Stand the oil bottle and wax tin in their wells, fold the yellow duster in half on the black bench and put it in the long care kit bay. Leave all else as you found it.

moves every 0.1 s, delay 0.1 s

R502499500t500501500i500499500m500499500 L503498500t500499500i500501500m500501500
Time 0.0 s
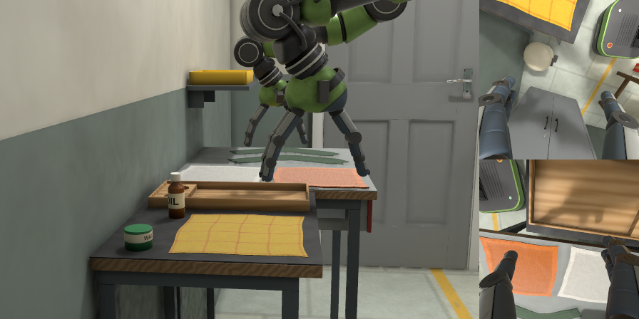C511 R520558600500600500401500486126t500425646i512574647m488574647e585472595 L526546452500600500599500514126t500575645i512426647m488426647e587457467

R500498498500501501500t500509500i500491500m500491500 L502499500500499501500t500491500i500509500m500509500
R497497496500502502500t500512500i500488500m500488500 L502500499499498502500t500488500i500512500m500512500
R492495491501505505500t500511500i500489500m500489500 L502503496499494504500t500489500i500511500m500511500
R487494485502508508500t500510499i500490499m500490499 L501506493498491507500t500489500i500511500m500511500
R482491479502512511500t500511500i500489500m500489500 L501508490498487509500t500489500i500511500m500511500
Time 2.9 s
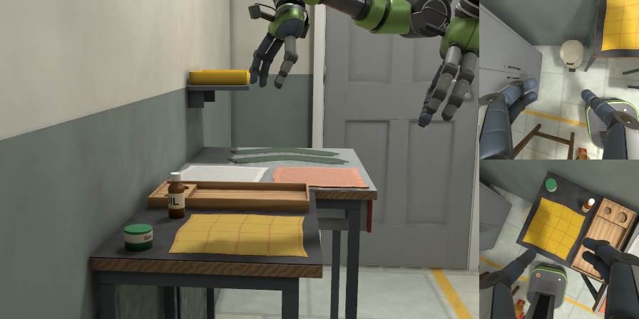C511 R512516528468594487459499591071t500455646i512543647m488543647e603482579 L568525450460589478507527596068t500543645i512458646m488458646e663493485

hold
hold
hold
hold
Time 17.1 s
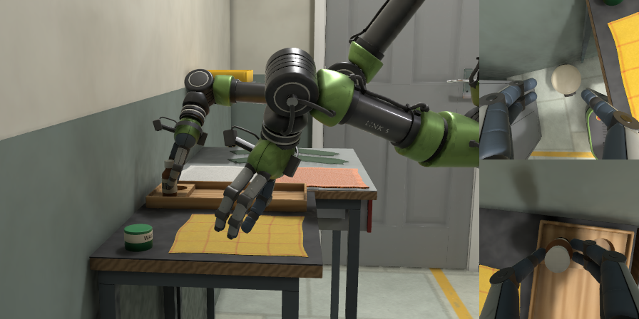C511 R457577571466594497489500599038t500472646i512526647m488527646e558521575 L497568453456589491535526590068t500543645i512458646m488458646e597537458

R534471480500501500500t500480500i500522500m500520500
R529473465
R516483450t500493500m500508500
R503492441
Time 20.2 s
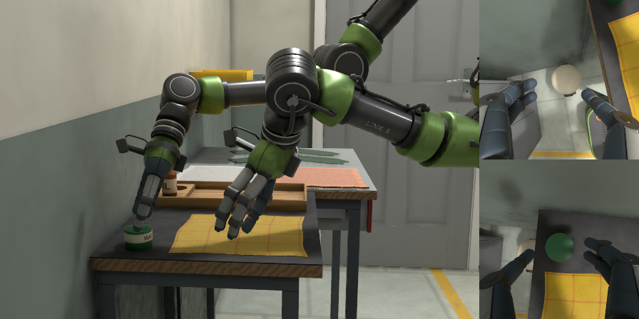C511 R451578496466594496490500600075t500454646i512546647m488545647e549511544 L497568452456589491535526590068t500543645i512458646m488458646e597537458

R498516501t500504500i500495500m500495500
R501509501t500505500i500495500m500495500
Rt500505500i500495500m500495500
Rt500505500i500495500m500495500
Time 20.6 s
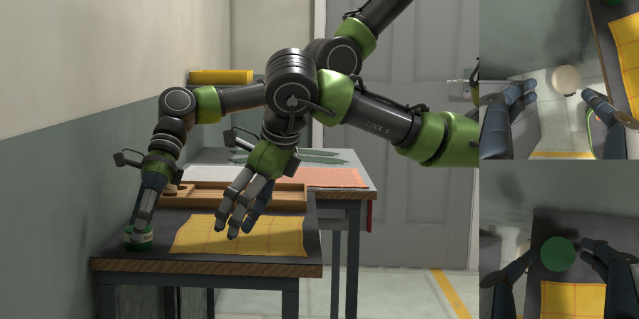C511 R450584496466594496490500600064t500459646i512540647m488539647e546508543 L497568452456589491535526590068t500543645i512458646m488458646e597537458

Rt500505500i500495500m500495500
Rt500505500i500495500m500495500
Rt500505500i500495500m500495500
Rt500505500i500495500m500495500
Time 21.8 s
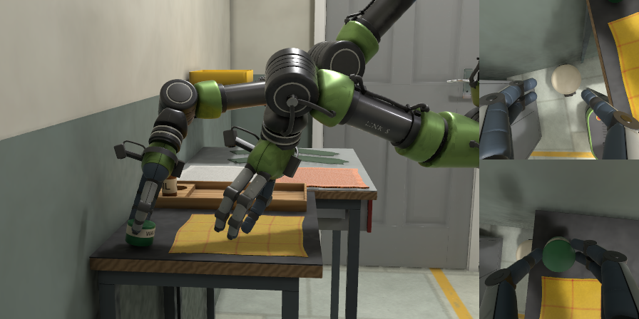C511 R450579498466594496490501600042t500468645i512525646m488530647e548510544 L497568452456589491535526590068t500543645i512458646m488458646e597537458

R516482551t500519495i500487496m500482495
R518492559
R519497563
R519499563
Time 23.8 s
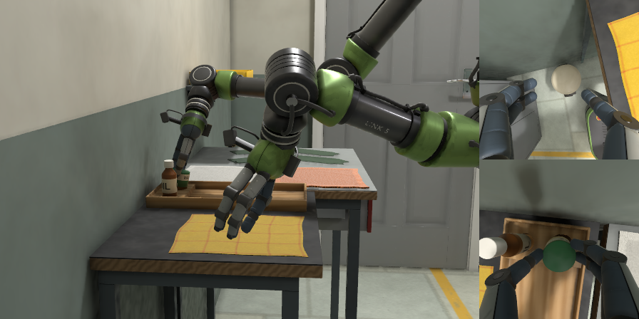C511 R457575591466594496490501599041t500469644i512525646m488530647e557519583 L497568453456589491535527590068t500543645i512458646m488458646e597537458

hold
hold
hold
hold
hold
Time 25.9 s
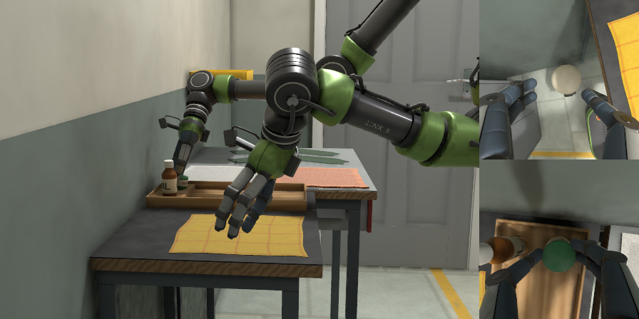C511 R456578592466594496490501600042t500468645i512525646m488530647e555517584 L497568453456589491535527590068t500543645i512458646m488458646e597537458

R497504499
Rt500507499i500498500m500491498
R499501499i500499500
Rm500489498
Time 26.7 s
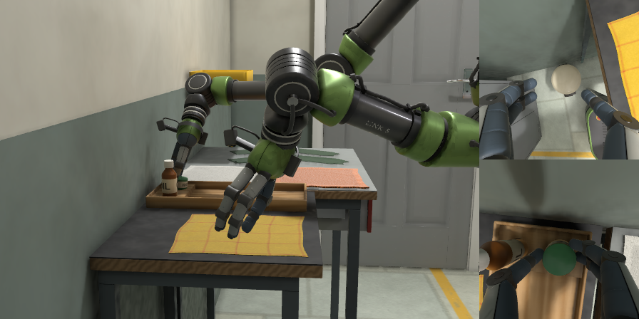C511 R455580591466594496490500600041t500469645i512523646m488531647e554516584 L497568453456589491535527590068t500543645i512458646m488458646e597537458

R501497499t500498500i500502500m500502500
R501496500t500496500i500504500m500503500
R501491500t500495500i500505500m500504500
R503486500t500495500i500510500
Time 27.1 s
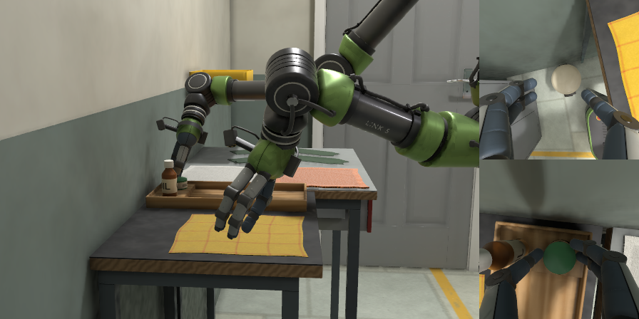C511 R455579591466594496490501600046t500466645i512525646m488533647e554516584 L497568453456589491535527590068t500543645i512458646m488458646e597537458

R512479497500502500500t500498500i500509500m500502500
R525475494500504498500
R541479488500506497500
R551486481500506495500
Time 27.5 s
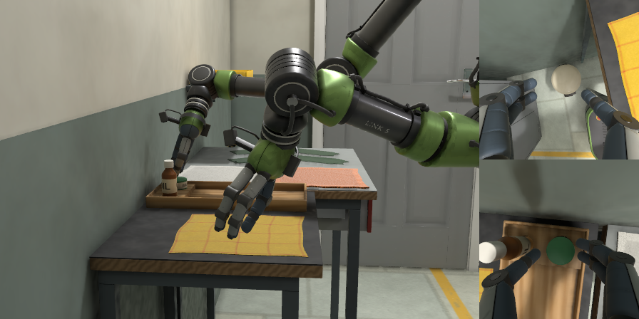C511 R458573590467594497492501600055t500463645i512534646m488536647e558519583 L497568453456589491535527590068t500543645i512458646m488458646e597537458

R554495471500506494500 L500500504500499499500
R550499461500505494500 L497501510501499498500
R544502453500504493500 L493504522502497496500
R539503449500503493500 L489506532503496494500
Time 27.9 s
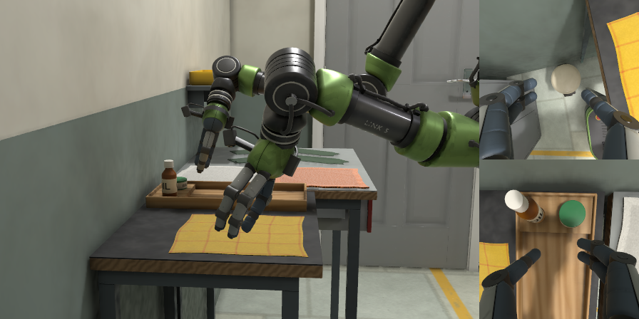C511 R476570582472596499499501600056t500463645i512535646m488536647e573529576 L497568454457590491535526590068t500543645i512458646m488458646e597537458

R537504447499502493500 L485507543504494492500
R536504446499502493500 L483508550505494491500
R537504446499502493500 L482508554505493491500
R537504446499502493500 L482509555505493490500
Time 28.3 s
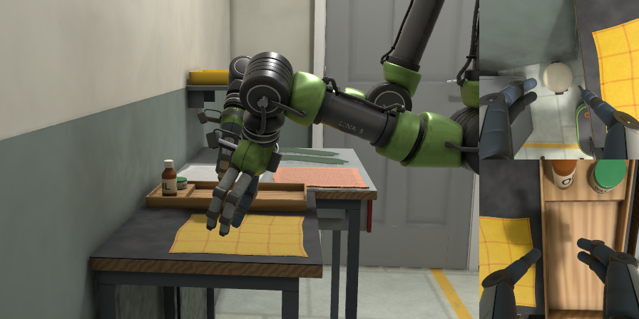C511 R489571564480598500503501600056t500463645i512535646m488536647e585533569 L492571467465593492531520593068t500543645i512458646m488458646e590537457

R537504446499502493500 L482509555505492490500
R536503446500502494500 L482509555505492490500
R536503446500502493500 L482509555505492490500
R536504446500502493500 L481509555504493490500
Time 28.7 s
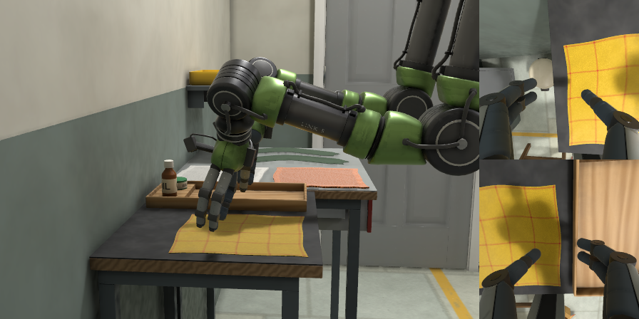C511 R501573545488599500505500600056t500463645i512535646m488536647e594535565 L486575486477597494524511596068t500543645i512458646m488458646e578536459

R536504446499502493500 L481509555504493490500
R536505447499502494500 L482509555503493490500
R534507451499502494500 L484508551503493491500
R529511458500502495500 L486507545503494492500
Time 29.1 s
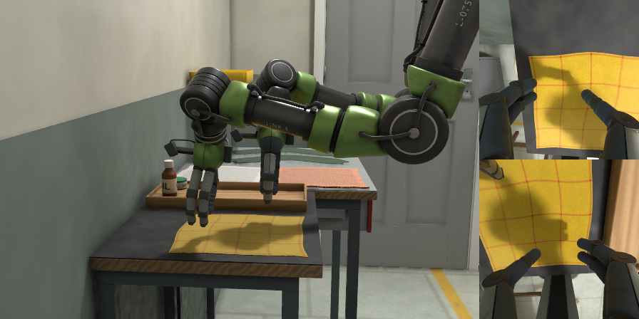C511 R514574527496600501508500600056t500463645i512535646m488536647e600536563 L479578505490599497516505599068t500543645i512458646m488458646e564532465

R520514472 L490505533502495494500
R511515485499501498500 L493503522
R505511495 L497501511501498498500
hold
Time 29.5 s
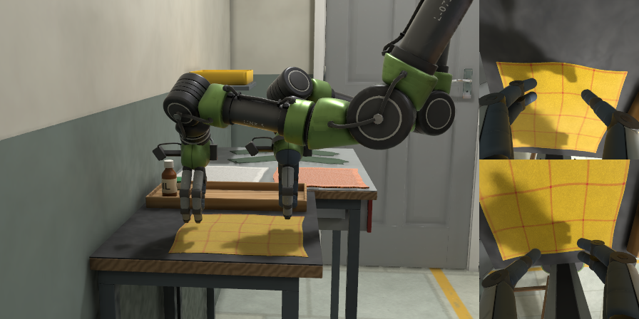C511 R521579515500600501510499600056t500463645i512535646m488536647e603537563 L475581518499600498510502599068t500543645i512458646m488458646e555528471

R501501500500500500500
hold
hold
hold
hold
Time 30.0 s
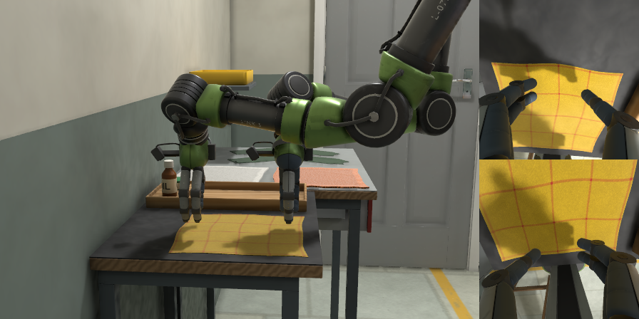C511 R522580515501600501510499599056t500463645i512535646m488536647e603537563 L475581519500600499509501600068t500543645i512458646m488458646e554528471

R500504500500499500500t500494500i500507500m500506499 L500503500
R500509500 L499508500500499501500
R500516501500498500500m500505500 L498515500
R500521501 L499520500
R500520501 L500520500500499500500
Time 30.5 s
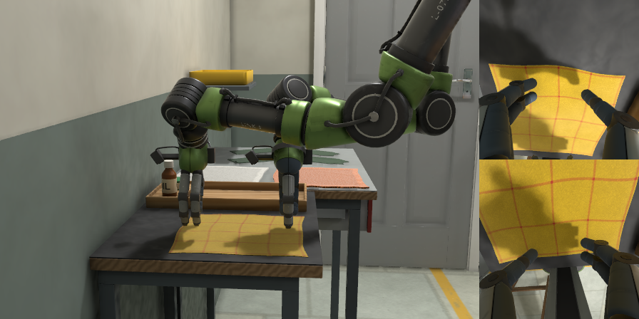C511 R521583515501600501509499600067t500458645i512541646m488541646e603537563 L474583519499600499509501600068t500543645i512458646m488458646e554527471

R500515500 L500515500
R500508500 L500508500
hold
R501502500
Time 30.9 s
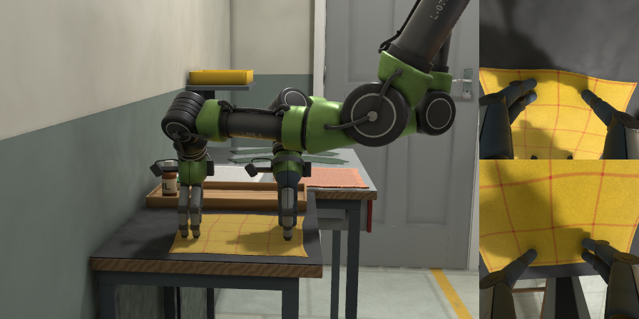C511 R521589515501600501508499600068t500457645i512542646m488542647e603537563 L474589519499600499508501600068t500543645i512458646m488458646e554527471

hold
hold
R501502500t500505500i500495500m500495500 L501502500t500495500i500505500m500505500
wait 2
R501501500t500505500i500495500 Lt500495500i500505500m500505500
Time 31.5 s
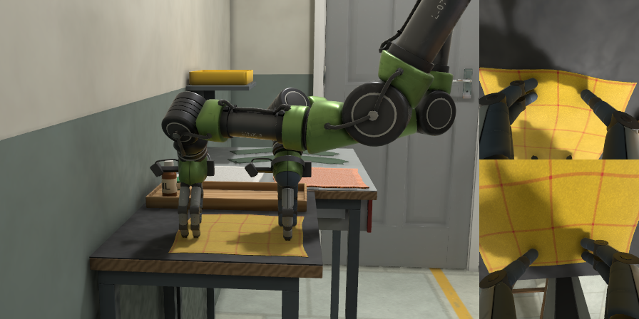C511 R521589515501600501508499600065t500459645i512540646m488542646e603537563 L474589519499600499508501600065t500542645i512459646m488459646e553527472

Rt500505500 Lt500495500
Rt500505500i500495500m500499500 Li500505500m500505500
R501502500t500505500i500495500 Lt500495500i500505500m500505500
R501503500t500505500 L501503499m500505500
Rt500505500i500495500 Lt500495500i500505500m500505500
R501504500t500505500 L501504499t500499500i500501500m500501500
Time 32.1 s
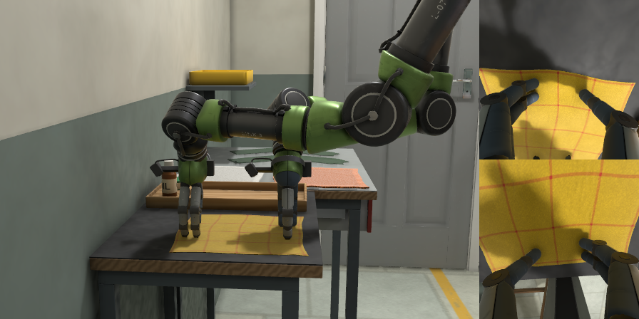C511 R521589515501600501508499600059t500464645i512538646m488542646e603537563 L474589519499600499508501600061t500540645i512462647m488461647e553527472

R501505500t500505500 L501505500t500491499i500507499m500507499
Rt500505500i500499500 Lt500483497i500513498m500513498
Rm500499500 Lt500477495i500517497m500517497
Rt500504499i500496500m500496500 Lt500479495i500517497m500517497
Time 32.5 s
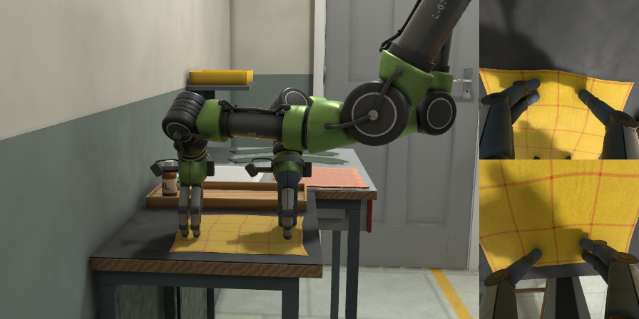C511 R521589515501600501508499600059t500465646i512539646m488542646e603537563 L474589519499600499508501600054t500535644i512465646m488465646e553527472

Rt500512497i500490499m500489499 Lt500485496i500516497m500518497
Rt500519495i500483498m500483499 Lt500490498i500514498m500517498
Rt500520494i500481497m500481498 Lt500492499i500512498m500515498
Rt500514496i500480498m500480498 Lt500494499i500509499m500514498
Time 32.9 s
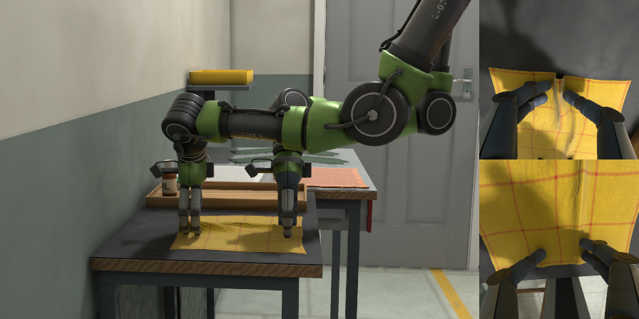C511 R521589516501600502508498600047t500475643i512538646m488541646e603537563 L474589519499600498508502600016t500513639i512482643m488477644e553527472

Rt500510497i500483497m500480497 Lt500494499i500507499m500513498
Rt500507499i500490498m500479497 Lt500495499i500506499m500512498
Rt500506499i500492499m500479497 Lt500495499i500505499m500510498
Rt500490507i500504504m500503502 Lt500495499i500505499m500509498
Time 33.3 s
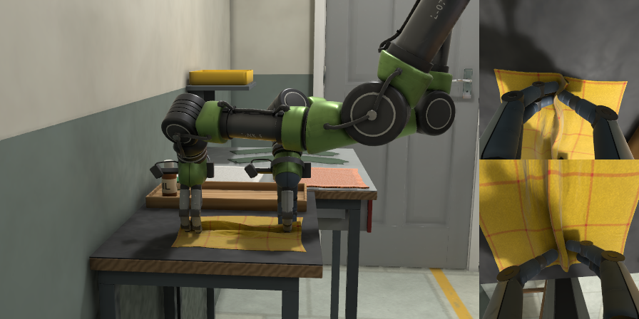C511 R521589516501600502508498600016t500491639i512517643m488532645e602537563 L474590519499600498508502600000t500506639i512491642m488488643e553527472

Rt500492507i500503504 Lt500494499i500506499m500508499
Rt500495505i500501503 Li500507498
Rt500500503i500499502 Lt500493498m500509498
R500500500500500500500t500501502i500497501 L500500500t500492497i500508497m500509497
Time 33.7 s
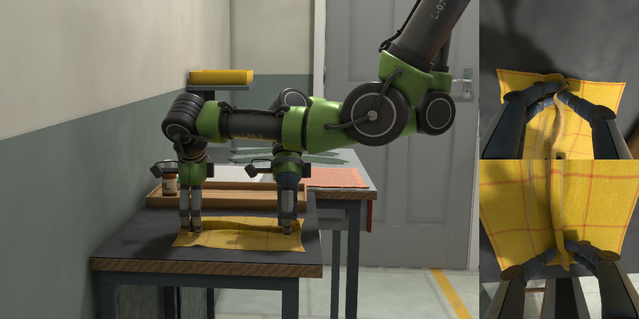C511 R521589515501600501508499600018t500488644i512517646m488529645e602537563 L474589519499600499508501600000t500505640i512492643m488491643e553527472

Rt500502501i500496501 Lm500510497
Rt500504500i500495500 Lt500492496i500509497
Rt500505500i500494500 Lt500491496
Rt500505500i500499500 Li500509497
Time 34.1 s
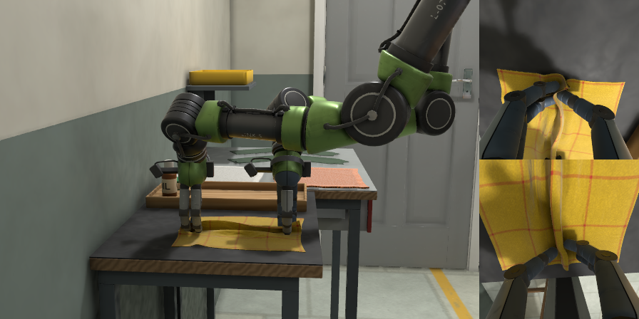C511 R521589515501600501508499600017t500490645i512515647m488534647e602537563 L474589519499600499508501600000t500505641i512492643m488491644e553527472

Rt500505500 Lm500510496
Rt500506500 Lm500511496
Rt500504498i500495498m500496499 Li500509496
Rt500511494i500488496m500489498
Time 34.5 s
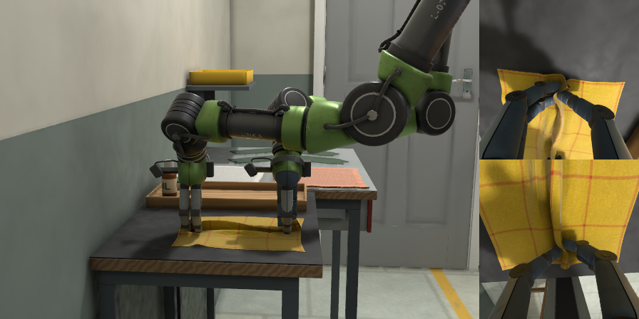C511 R521588515501600501508499600013t500495646i512516647m488535647e602537563 L474589519499600499508501600000t500505641i512493644m488491644e553527472

Rt500517490i500482494m500484497 Lt500490495
Rt500516490i500484494m500485497
R501502500t500515491i500484494
Ri500483494m500494499
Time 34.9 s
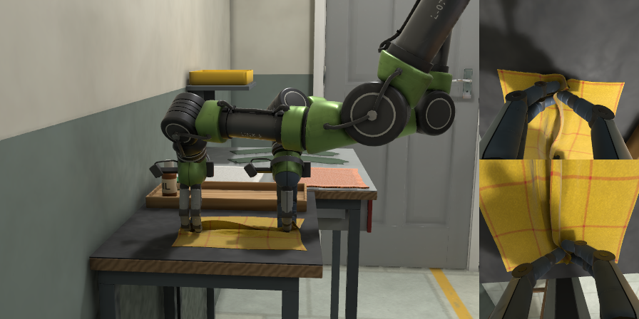C511 R521589515501600501508499600000t500501643i512512646m488521644e602537563 L474589519499600499508501600000t500505641i512493644m488491644e553527472

hold
Rt500515492i500482494
hold
Rm500497499
R501501500t500513492i500483494m500498499 L501499501t500492497i500508497m500509497
R501497500t500512494i500484495m500499500 L501496501t500494498i500506498m500508498
R501493499t500511494i500485495m500500501 L501492499m500507498
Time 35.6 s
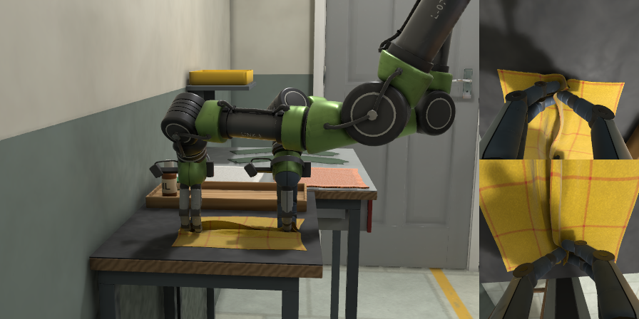C511 R521589515501600501508499600000t500502643i512512646m488518644e602537563 L474589519499600499508501600000t500505641i512493644m488492644e553527472

R501489495t500510495 L500487495t500494498
R500482488i500485495 L499481489i500506498
R498473478500501500500 L498473481500501500500t500495498
R496464469t500509495 L497464473
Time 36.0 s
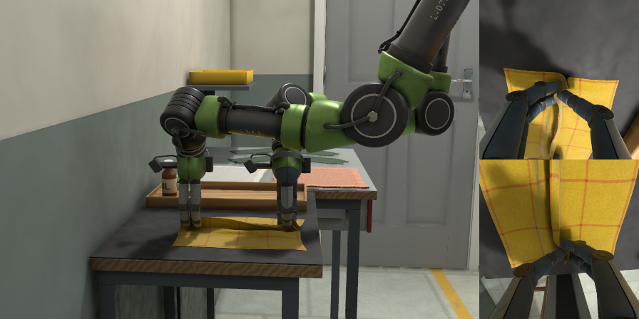C511 R521586514501600501508499600000t500502644i512512647m488519645e602537562 L473586518499600499508501600000t500505642i512492645m488492645e554527471

R495457462499501500500 L496456468500502500500t500495498
R494453459499501501500 L495453465m500506498
R494451458i500486495 L495451464
R496457463499501500500 L495454468500501499500
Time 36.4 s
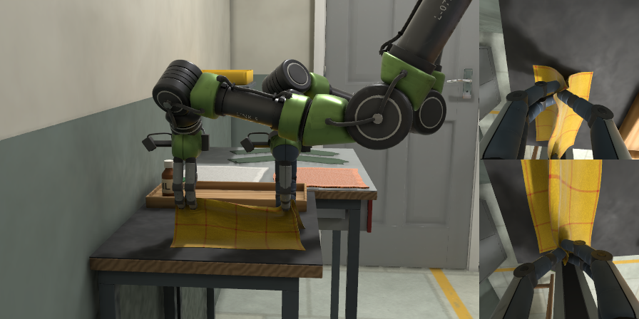C511 R519572502501600501509499600000t500502644i512512648m488518645e595535558 L472572508499600499510501600000t500506642i512493645m488492645e553528468

R498471476499501500500 L497463479501502499500
R500487489 L499474491
L500486498
Rt500509496
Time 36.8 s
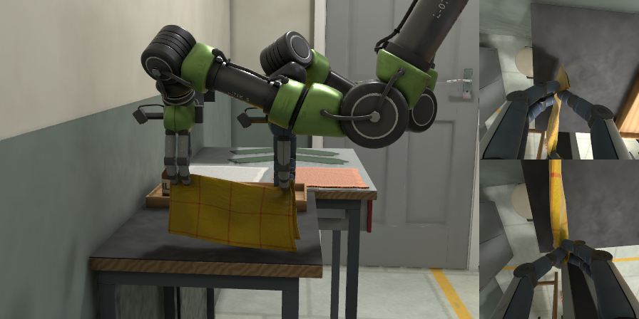C511 R517561492500600500510500599000t500502644i512512648m488518645e589533552 L470559499500600501511499599000t500506642i512493645m488492646e550527465

hold
hold
hold
hold
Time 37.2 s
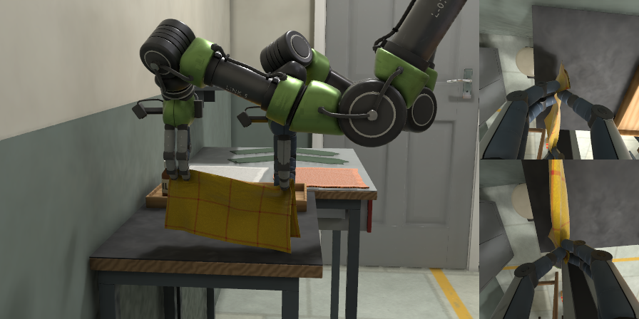C511 R517561492500600500510500599000t500502644i512512648m488518645e589533552 L470557499500600500511500599000t500506642i512493645m488492646e550526465

hold
R501500501
hold
hold
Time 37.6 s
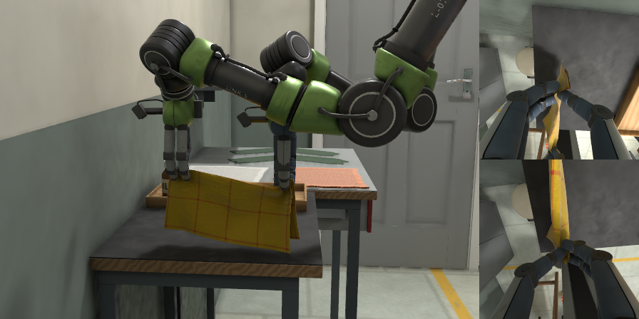C511 R517561492500600500510500599000t500502644i512512648m488518645e589533552 L470557499500600500511500599000t500506642i512493645m488492646e550526465

hold
hold
hold
hold
